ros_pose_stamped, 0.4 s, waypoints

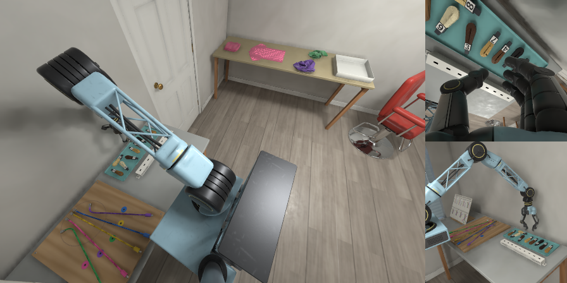R 785 -121 125, -6 -8 -100, 65 -76 2, 30, tips 0 -28 176, 30 26 179, 0 26 178, -30 26 178. Base. Camera -25 140 969, 28 -50 -82, -87 -49 0
pose: {position: {x: 0.7845, y: -0.1205, z: 0.1253}, orientation: {x: 0.936, y: 0.347, z: -0.042, w: 0.025}}
gripper: {position: 0.0305}
thumb: {thumb_x: 0.0000, thumb_y: -0.0280, thumb_z: 0.1760}
index: {index_x: 0.0303, index_y: 0.0257, index_z: 0.1785}
middle: {middle_x: 0.0000, middle_y: 0.0257, middle_z: 0.1782}
ring: {ring_x: -0.0303, ring_y: 0.0257, ring_z: 0.1777}
base: {forward: 0.0000, left: 0.0000, turn_left: 0.000}

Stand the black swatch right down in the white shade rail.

pose: {position: {x: 0.8131, y: -0.1586, z: 0.0754}, orientation: {x: 0.996, y: 0.086, z: -0.007, w: 0.006}}
gripper: {position: 0.0308}
thumb: {thumb_x: 0.0000, thumb_y: -0.0284, thumb_z: 0.1755}
index: {index_x: 0.0303, index_y: 0.0256, index_z: 0.1788}
middle: {middle_x: 0.0000, middle_y: 0.0262, middle_z: 0.1780}
ring: {ring_x: -0.0303, ring_y: 0.0261, ring_z: 0.1778}
base: {forward: -0.0002, left: 0.0000, turn_left: -0.001}
